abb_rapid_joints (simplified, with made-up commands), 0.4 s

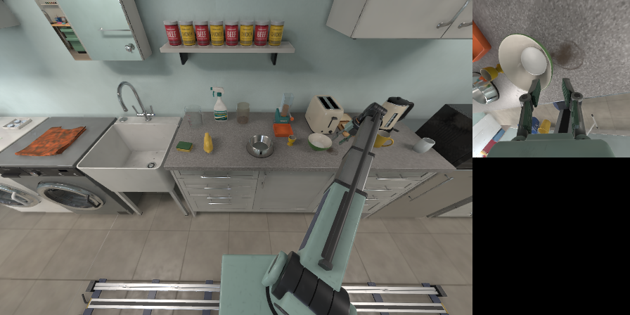R joints 37 94 172 225 19 -98 -9, 766 -447 114, 14 29 -95, -41 -85 -32, 40. Torso joints 683. Base. Head 0 48. Camera 34 171 761, 67 1 -74, 1 -100 0
MoveAbsJ [36.9,94.4,172.4,225.4,18.7,-97.9,-9.0], v10, fine, tool0;
g_MoveTo 40.1;
Set_torso [683.0];
Set_base [0.0,0.0,0.0];
Set_head [0.5,48.0];

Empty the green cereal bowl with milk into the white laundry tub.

MoveAbsJ [35.9,91.9,176.8,229.2,18.6,-95.1,-8.9], v100, fine, tool0;
